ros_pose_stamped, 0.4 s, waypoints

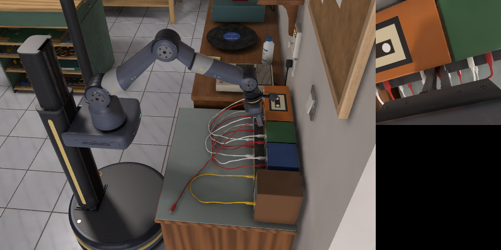R 723 15 129, 29 0 -96, 0 -100 0, 12. Base. Camera 614 -1123 1154, -13 72 -68, 99 13 -5
pose: {position: {x: 0.7234, y: 0.0150, z: 0.1291}, orientation: {x: -0.989, y: -0.001, z: -0.145, w: 0.001}}
gripper: {position: 0.0117}
base: {forward: 0.0000, left: 0.0000, turn_left: 0.000}

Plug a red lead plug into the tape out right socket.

pose: {position: {x: 0.7311, y: 0.0154, z: 0.1306}, orientation: {x: -0.988, y: -0.001, z: -0.155, w: -0.001}}
gripper: {position: 0.0000}
base: {forward: 0.0001, left: 0.0000, turn_left: 0.000}
